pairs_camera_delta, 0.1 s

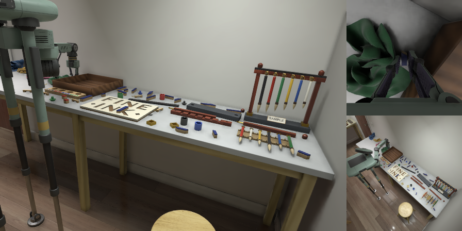R -818 -308 1769, -8 93 36, 100 8 2, 20. Base. Camera 1243, 8 -93 -36

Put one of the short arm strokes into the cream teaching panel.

position x=+0 y=-1 z=+0 grip=-20 | base forward=+0 left=+0 turn_left=+0.0
